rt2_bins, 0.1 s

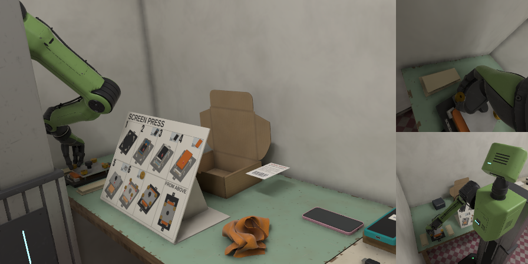R 285 -409 49, -2 8 -100, 38 -92 -9, 21, tips 12 27 125, 24 64 126, 5 63 124, -10 43 56. Base. Camera -1096 344 528, 66 -70 -26, -74 -66 -10

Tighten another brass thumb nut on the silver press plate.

0 128 128 128 128 128 128 181 129 128 129 128 129 129 128 129 129 128 127 131 128 128 128
